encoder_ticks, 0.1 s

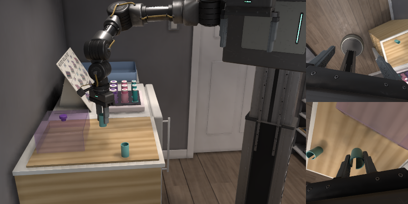R joints 82 74 -109 94 -63 -4 121, 403 -567 108, 1 0 -100, -21 -98 0, 32. L joints 146 -5 -125 97 -41 50 -163, 457 -7 480, 0 0 -100, 0 -100 0, 110. Torso joints 892. Base. Camera 1235 196 622, -79 -49 -37, -53 85 0
2982,2894,810,3116,1329,2003,3427,32,3705,1989,622,3150,1582,2621,193,110,892,0,0,2048

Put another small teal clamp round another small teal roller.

3069,2954,823,3185,1227,2014,3436,0,3706,1988,623,3149,1582,2623,193,110,891,0,0,2048
